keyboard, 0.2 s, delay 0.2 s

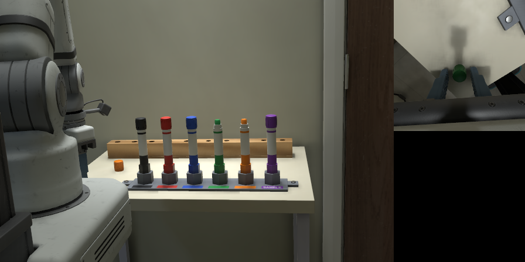R -287 330 1022, 0 100 -1, 73 -1 -69, 37. Base. Camera 353, -1 23 97, 100 5 0

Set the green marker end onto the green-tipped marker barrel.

> x20
